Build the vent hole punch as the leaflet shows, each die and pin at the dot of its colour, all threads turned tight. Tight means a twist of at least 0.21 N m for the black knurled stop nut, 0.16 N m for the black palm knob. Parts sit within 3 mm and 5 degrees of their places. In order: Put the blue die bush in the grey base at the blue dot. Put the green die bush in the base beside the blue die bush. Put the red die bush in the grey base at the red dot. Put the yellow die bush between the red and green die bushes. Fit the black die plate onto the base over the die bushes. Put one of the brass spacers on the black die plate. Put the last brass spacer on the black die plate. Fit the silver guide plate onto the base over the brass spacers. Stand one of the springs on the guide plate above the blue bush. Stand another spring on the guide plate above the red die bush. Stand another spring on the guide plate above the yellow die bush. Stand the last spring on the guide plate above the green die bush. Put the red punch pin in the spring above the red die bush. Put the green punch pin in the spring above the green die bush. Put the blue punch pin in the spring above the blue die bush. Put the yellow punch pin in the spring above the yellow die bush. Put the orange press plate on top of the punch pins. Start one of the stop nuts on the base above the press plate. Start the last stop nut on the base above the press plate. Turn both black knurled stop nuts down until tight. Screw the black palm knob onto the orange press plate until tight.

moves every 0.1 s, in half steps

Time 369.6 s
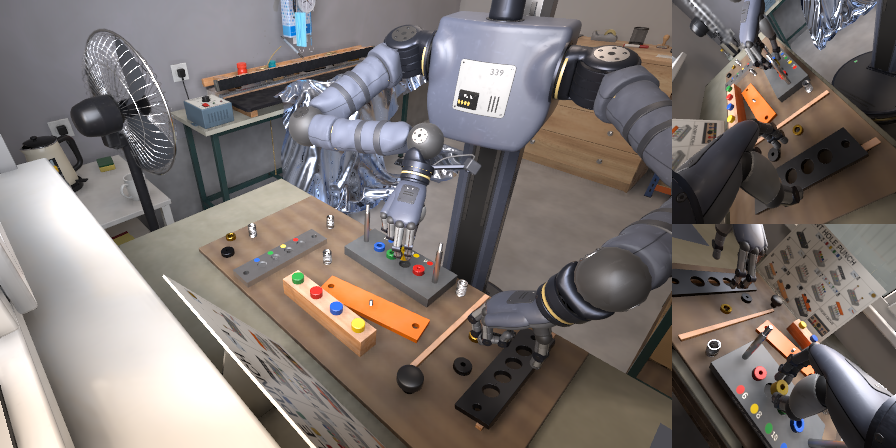C534 R532630418499600498456497410017t515531624i524561625m506564625r490542558l478541553e479591490 L564631356509599492569488429066t515494624i524413625m506413626r490460566l478461559e637575386

R503518501t500503499i499499499m500497499r500501500l501500500 L507508483497504499500
R501508502500498500500r500500501l501499502 L503504492
Rt501505499m500497499
Rt501507499i500498500m500496499l500500501
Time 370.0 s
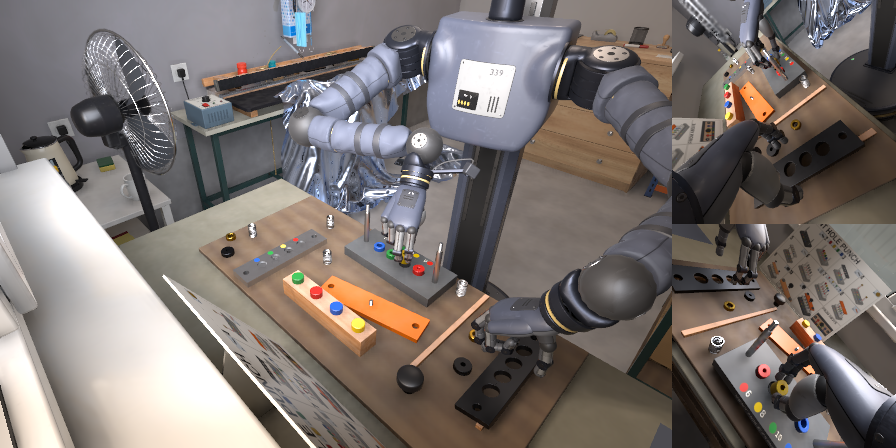C534 R533632418499600498457498410017t515530624i523561625m506564625r490542559l479540554e479591490 L565632354509599491568487428066t515494624i524413625m506413626r490460566l478461559e635575386

Rt501508498m500495498r499500499l500501499
Ri500497499r499501498
Rt500506498m500496498l500501498
Rt500504499i499498499m500497499l500500499
